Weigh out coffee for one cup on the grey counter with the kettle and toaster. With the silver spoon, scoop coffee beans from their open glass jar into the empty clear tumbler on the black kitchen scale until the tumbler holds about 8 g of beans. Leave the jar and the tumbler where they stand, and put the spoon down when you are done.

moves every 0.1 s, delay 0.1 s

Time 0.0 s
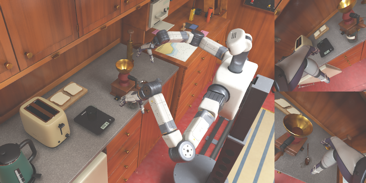C542 R528757613500600500416500555096t515488623i521606624m504606625r487607622l472604602e615732645 L510755491500600500584500445096t515512623i521394624m504394625r487393622l472396602e566754421

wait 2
Ri501500500r500489501l500498501
Ri502500500m501500500r500458494l502476507
Rm502500500r502436467l506446496
Rm502500500r503447447l507438468
Ri501500500r502475452l504460454
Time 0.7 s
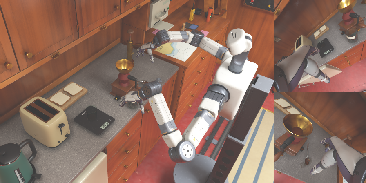C542 R528758613500600500416500554096t515488623i523605624m505606625r488565615l474579609e615732645 L510755491500600500584500445096t515512623i521394624m504394625r487393622l472396602e566754421

Rl502486464
Rr500500493
Rr500500498l501500497
R500498500l501500498 L500498500
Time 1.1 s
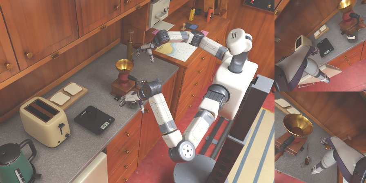C542 R528757613500600500416500554096t515488623i524605624m506606625r490540568l478538564e615732645 L510755491500600500584500446096t515512623i521394624m504394625r487393622l472396602e566754421

R500494500r500500499l501500498e500494500 L500494500e500494500
R500487500e500487500 L500487500e500487500
R500480500l500500498e500480500 L500480500e500480500
R500475500e500476500 L501475500e500475500
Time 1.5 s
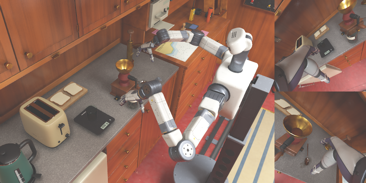C542 R528755613500600500416500554096t515488623i524605624m506606625r490540566l479538562e615730645 L509752491500600500584500446096t515512623i521394624m504394625r487393622l472396602e566751421

R500470500e500472499 L500470500e499471500
R500472500l500501499e500473500 L500472500e499472500
R500475500e500476500 L500475500e500475500
R500476500e500476500 L500476500e500476500
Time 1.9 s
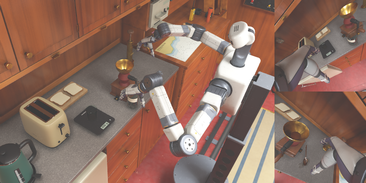C542 R528744613500600500416500554096t515488623i524605624m506606625r490540566l479538560e615720644 L510742491500600500584500446096t515512623i521394624m504394625r487393622l472396602e566741421

R500475500e500475500 L500475500e500475500
R500476500e500476500 L500476500e500476500
R501476500e500476500 L500476500e500476500
R500477500e500477500 L500477500e500477500
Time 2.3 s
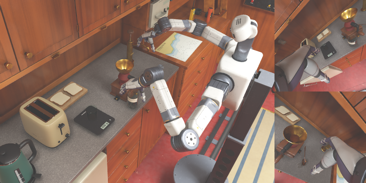C542 R528735613500600500416500554096t515488623i524605624m506606625r490540566l478539560e615711644 L510732491500600500584500446096t515512623i521394624m504394625r487393622l472396602e566732421

R500477500e500477500 L500477500e500477500
R500478500e500477500 L500478500e500478500
R500479500e500478500 L500479500e500479500
R500480500e500480500 L500480500e500480500
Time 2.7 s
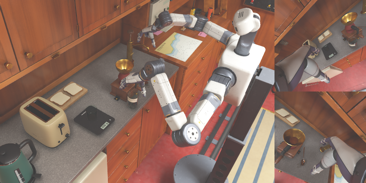C542 R528726613500600500416500554096t515488623i524605624m506606625r490540566l478539560e615702644 L510723491500600500584500446096t515512623i521394624m504394625r487393622l472396602e566723421

R500480500e500480500 L500480500e500480500
R500480500e500480500 L500480500e500480500
R500483500e500481500 L500482500e501482500
R500487500e500484501 L500487500e502486500
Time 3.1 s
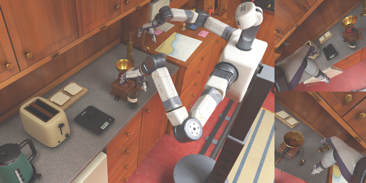C542 R528719613500600500416500554096t515488623i524605624m506606625r490540566l478539560e615694644 L510716491500600500584500445096t515512623i521394624m504394625r487393622l472396602e566715421

hold
hold
hold
hold
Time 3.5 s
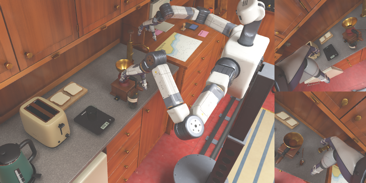C542 R528716613500600500416500555096t515488623i524605624m506606625r490540566l478539560e615690645 L510713491500600500584500445096t515512623i521394624m504394625r487393622l472396602e566712421

hold
hold
B500500505
B500500518
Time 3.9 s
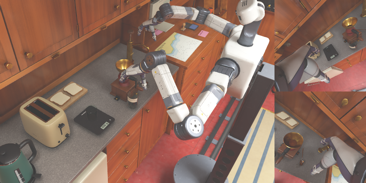C542 R528715613500600500416500555096t515488623i524605624m506606625r490540566l478539560e615690645 L510713491500600500584500445096t515512623i521394624m504394625r487393622l472396602e566711421

B500500536
B500500551
B500500561
B500500563
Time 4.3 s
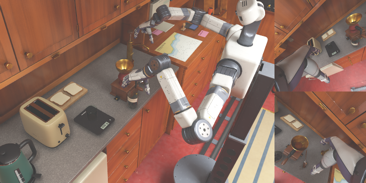C542 R521715601500600500412500547096t515488623i524605624m506606625r490540566l478539560e605690640 L514712479500600500588500453096t515512623i521394624m504394625r487393622l472396602e576711413

B500500558
B500500545
B500500528
hold
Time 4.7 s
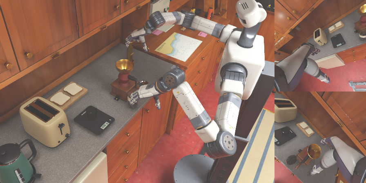C542 R511715576500600500405500531096t515488623i524605624m506606625r490540566l478539560e587690630 L524713454500600501595500469096t515512623i521394624m504394625r487393622l472396602e596712401

hold
hold
hold
hold
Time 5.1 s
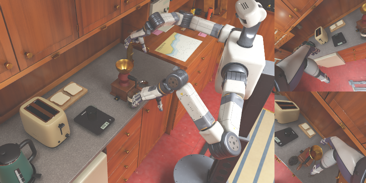C542 R510715574500600500405500530096t515488623i524605624m506606625r490540566l478539560e585690628 L525712453500600500595500470096t515512623i521394624m504394625r487393622l472396602e599711400

hold
hold
hold
hold
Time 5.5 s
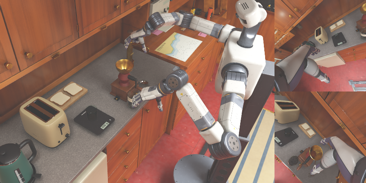C542 R510715574500600500405500530096t515488623i524605624m506606625r490540566l478539560e585690628 L525712452500600500595500470096t515512623i521394624m504394625r487393622l472396602e599711400

R504513517500503500500t500505501i500492501m500495500
R508526533500506499500
R512535545500508498500t500505501i500493501m500495500
R512535546500507498500t500507500i500495500m500495500
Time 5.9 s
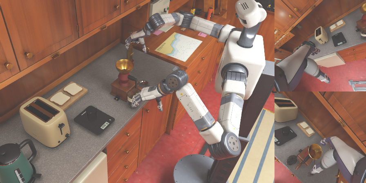C542 R511720579500600500406500533094t515492624i524599625m506603625r490540566l478539560e588692633 L525713452500600500595500470096t515512623i521394624m504394625r487393622l472396602e599711400

R512535546500507499500i500495500m500495500
R511535544500507499500t500505500m500495500
R510535542500507499500t500506500i500496500m500495500
R510536541500507498500t500507500i500496500m500495500
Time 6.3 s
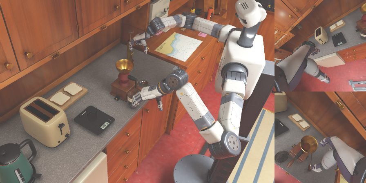C542 R515733597502600500409502542082t515498624i524593626m506597625r490540566l478539560e596699644 L525712453500600500595500470096t515512623i521394624m504394625r487393622l472396602e599711400

R509540538500507499500i500496500m500495500
R509543534500506499500t500506500i500496500m500495500
R507548528500504499500t500506500i500495500m500495500
R506550523500503499500m500495500
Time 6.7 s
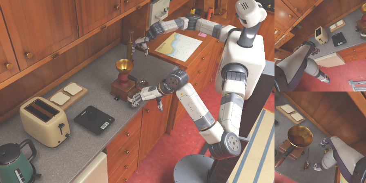C542 R519748611504600499413503550069t515505624i523588625m506591625r490540566l478539560e604706651 L525712452500600500595500470096t515512623i521394624m504394625r487393622l472396602e599711400

R505553519500503500500t500505500i500495500m500495500e513526504
R504553517t500505500i500495500m500495500
R504554515500502500500i500495500m500495500
R504555516t500504500i500495500m500495500
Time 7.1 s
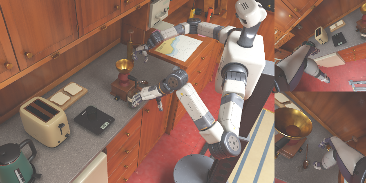C542 R521768619504600499415504553057t515512624i523582625m506585625r490540566l478539560e610715653 L525712452500600500595500470096t515512623i521394624m504394625r487393622l472396602e599711400

R504555516500502500500t500504500i500495500m500495500
R504553516500502500500t500504500i500495500m500495500
R504548514500502500500t500504500i500495500m500495500
R503540512t500504500i500495500m501495500
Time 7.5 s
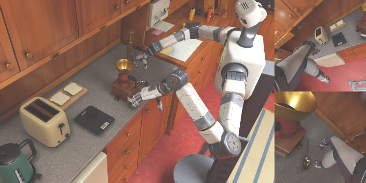C542 R523789625505600499417505555047t515516624i523576626m506579625r490540566l478539560e613723653 L525712452500600500595500470096t515512623i521394624m504394625r487393622l472396602e599711400

R502529508500501500500i500495500m501495500
R501518505t500503500i500495500m500495500
R501509502t500503500i500495500m500495500
Rt500504500i500495500m500495500
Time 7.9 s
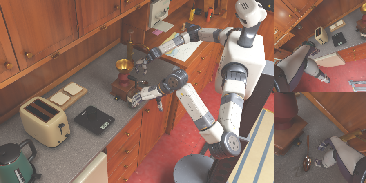C542 R524801629505600499417505556037t515520624i523570626m507573625r490540566l478539560e614728651 L525712452500600500595500470096t515512623i521394624m504394625r487393622l472396602e599711400

Rt500504500i500495500m500495500
R500500500t500504500i500494500m500495500
Rt500504500i500494500m500495500
Rt500504500i500494500m500495500
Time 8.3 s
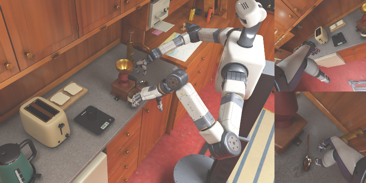C542 R524802629505600499417505556026t515524624i523564626m506567625r490540566l478539560e614728651 L525712452500600500595500470096t515512623i521394624m504394625r487393622l472396602e599711400

Rt500504500i500494500m500495500
Rt500504500i500495500m500495500
Rt500504500m500495500
Rt500504500m500495500
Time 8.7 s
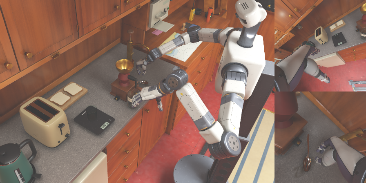C542 R524802629505600499417505556015t515529624i524557626m506561625r490540566l478539560e614728651 L525712452500600500595500470096t515512623i521394624m504394625r487393622l472396602e599711400

Rt500505500
Rt499505500
Rt499505500
Rt500501500i500499500m500499500
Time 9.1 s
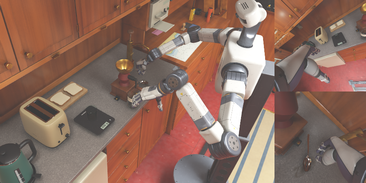C542 R524802629505600499417505556007t515534624i523555626m506556625r490540566l478539560e614728651 L525712452500600500595500470096t515512623i521394624m504394625r487393622l472396602e599711400

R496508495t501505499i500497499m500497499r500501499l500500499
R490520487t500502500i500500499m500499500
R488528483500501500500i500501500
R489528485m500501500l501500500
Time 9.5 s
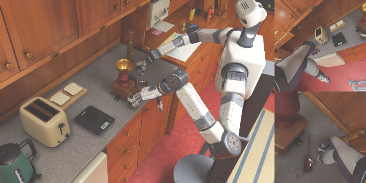C542 R522805628505600499417505556000t515538624i523553625m506554625r490541566l478539559e612730649 L525712452500600500595500470096t515512623i521394624m504394625r487393622l472396602e599711400

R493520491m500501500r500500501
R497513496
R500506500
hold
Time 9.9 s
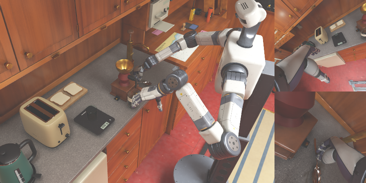C542 R519813623505600499418505557002t515538624i524556626m506555625r490541566l479539559e608734643 L525713452500600500595500470096t515512623i521394624m504394625r487393622l472396602e599711400

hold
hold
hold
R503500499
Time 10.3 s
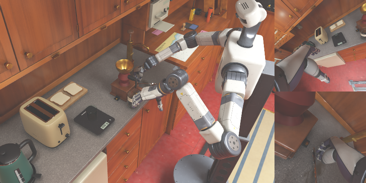C542 R519814623505600499418505557002t515538624i524556626m506555625r490541566l479539559e608734643 L525712452500600500595500470096t515512623i521394624m504394625r487393622l472396602e599711400

R519498495
R537497491500501500500
R544498489
R540500490500501500500
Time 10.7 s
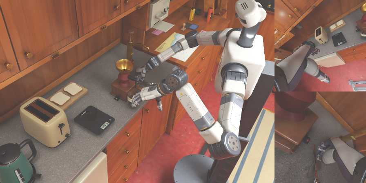C542 R525813622505600499418505557002t515538624i524556626m506555625r490541566l479539559e612734646 L525713452500600500595500470096t515512623i521394624m504394625r487393622l472396602e599711400

R529502493
R518503496
R508503497
hold
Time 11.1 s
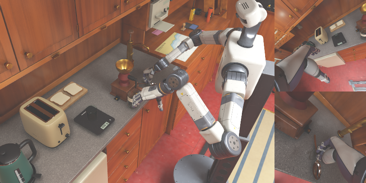C542 R538814619504600499419504558002t515538624i524556626m506555625r490541566l479539559e619735651 L525712452500600500595500470096t515512623i521394624m504394625r487393622l472396602e599711400

hold
hold
R501500500
R501501498500499500500
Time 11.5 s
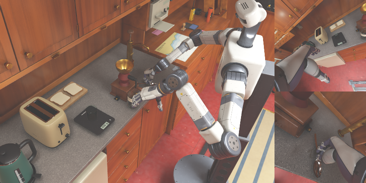C542 R538814618505600499419505558002t515538624i524556626m506555625r490541566l479539559e620735651 L525712452500600500595500470096t515512623i521394624m504394625r487393622l472396602e599711400

R501503497
R501504498
R500504499500499500500
R500500500500500500500
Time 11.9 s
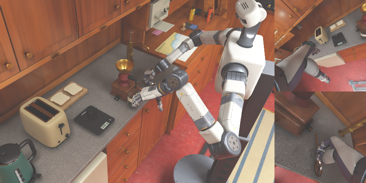C542 R539815618505600499418505557002t515538624i524556626m506555625r490541566l479539559e620735651 L525712452500600500595500470096t515512623i521394624m504394625r487393622l472396602e599711400

hold
Rm500501501
hold
hold
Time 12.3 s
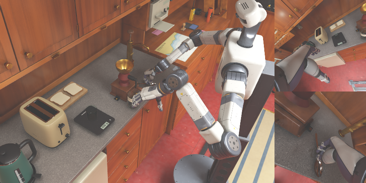C542 R539815618505600499418505557002t515538624i524556626m506555625r490541566l479539559e620735651 L525712452500600500595500470096t515512623i521394624m504394625r487393622l472396602e599711400

hold
hold
hold
R500501501m500501501
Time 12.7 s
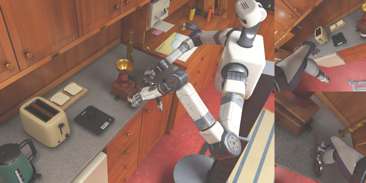C542 R539815618505600499418505557002t515538624i524556626m506555625r490541566l479539559e620735651 L525712452500600500595500470096t515512623i521394624m504394625r487393622l472396602e599711400

R497501508500505500500
R492501519500513499500
R488501527500519499500m500502500
R487500529500521500500m500500499
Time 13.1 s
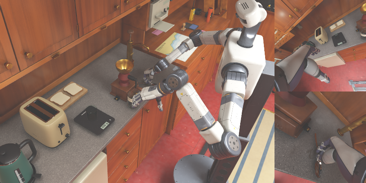C542 R538815621505600499422505563003t515538624i524555625m506556626r490541566l479539559e619736650 L525712452500600500595500470096t515512623i521394624m504394625r487393622l472396602e599711400

R487500529501521500500
R488501528501521500500
R489501527500521500500
R491501526500522500500
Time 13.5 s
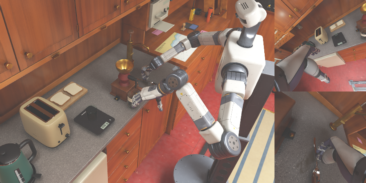C542 R533815632505600498442505582003t515538624i524555626m506556625r490541566l479539559e615736647 L525712452500600500595500470096t515512623i521394624m504394625r487393622l472396602e599711400

R493501524500521500500
R494501522501521500500
R496502521500521500500
R497502519500521500500
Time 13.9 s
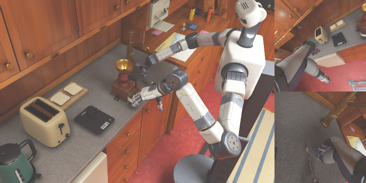C542 R530816641504600496468505594003t515538624i524555626m506556625r490541566l479539559e611737643 L525712452500600500595500470096t515512623i521394624m504394625r487393622l472396602e599711400

R500502517500521500500
R502501514501521500500
R504501513501521500500
R506502510500521500500
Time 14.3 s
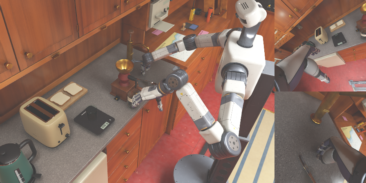C542 R529816648503600495495505600003t515538624i524555626m506556625r490541566l479539559e606738639 L525712452500600500595500470096t515512623i521394624m504394625r487393622l472396602e599711400

R508502508500522500500
R510501505500521500500
R511501503500521500500
R513501501500521500500
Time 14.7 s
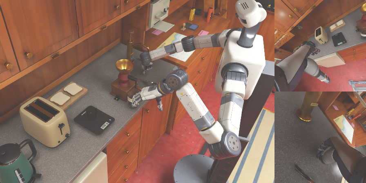C542 R532817651501600495523505597003t515538624i524555626m506556625r490541566l479539559e603738635 L525712452500600500595500470096t515512623i521394624m504394625r487393622l472396602e599711400

R513502499500521499500
R513502497500522499500
R512502495500522500500
R512501493500521500500
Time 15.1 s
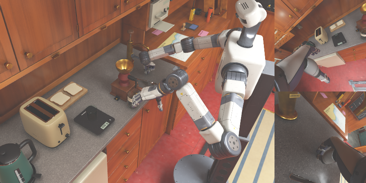C542 R537817651500600494550505587003t515538624i524555626m506556625r490541566l479539559e602739632 L525712452500600500595500470096t515512623i521394624m504394625r487393622l472396602e599711400

R512501492500521500500
R511501491500521500500
R509502489500521500500
R507501487500521499500
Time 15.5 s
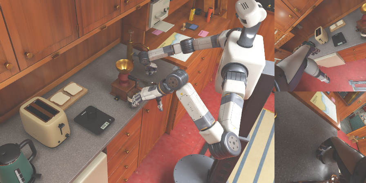C542 R541818648498600495572505569003t515538624i524555626m506556625r490541566l479539559e601740631 L525712452500600500595500470096t515512623i521394624m504394625r487393622l472396602e599711400

R505501485500521499500
R504501486500521500500
R503501485500521500500
R502501485500521500500
